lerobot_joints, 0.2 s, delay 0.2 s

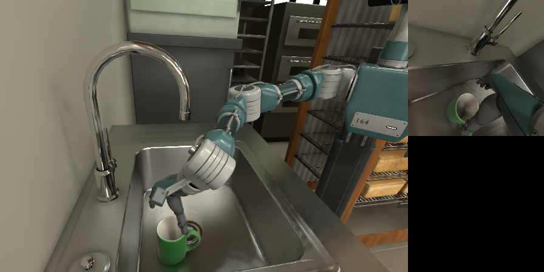R joints 80 34 -83 52 49 -101 114, 664 -370 883, 1 1 -100, -15 -99 -1, 96, tips 15 -12 123, 21 106 124, 4 106 125, -13 107 122, -28 104 102. Torso joints 657. Camera 943 -105 1296, -76 -48 -44, -56 83 6
{"j1.pos": 79.8, "j2.pos": 34.1, "j3.pos": -83.0, "j4.pos": 51.7, "j5.pos": 49.0, "j6.pos": -101.0, "j7.pos": 113.9, "grip.pos": 100, "thumb_x.pos": 15.0, "thumb_y.pos": -12.1, "thumb_z.pos": 123.1, "index_x.pos": 20.9, "index_y.pos": 106.0, "index_z.pos": 123.8, "middle_x.pos": 4.0, "middle_y.pos": 106.4, "middle_z.pos": 125.3, "ring_x.pos": -12.5, "ring_y.pos": 106.7, "ring_z.pos": 121.6, "little_x.pos": -28.1, "little_y.pos": 104.4, "little_z.pos": 102.2, "t1.pos": 656.9}

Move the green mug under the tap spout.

{"j1.pos": 75.8, "j2.pos": 33.6, "j3.pos": -82.6, "j4.pos": 51.2, "j5.pos": 47.9, "j6.pos": -98.0, "j7.pos": 116.0, "grip.pos": 100, "thumb_x.pos": 14.9, "thumb_y.pos": -12.0, "thumb_z.pos": 123.1, "index_x.pos": 21.1, "index_y.pos": 105.6, "index_z.pos": 124.3, "middle_x.pos": 3.9, "middle_y.pos": 106.3, "middle_z.pos": 125.3, "ring_x.pos": -12.6, "ring_y.pos": 106.7, "ring_z.pos": 121.6, "little_x.pos": -28.2, "little_y.pos": 104.3, "little_z.pos": 102.2, "t1.pos": 656.9}
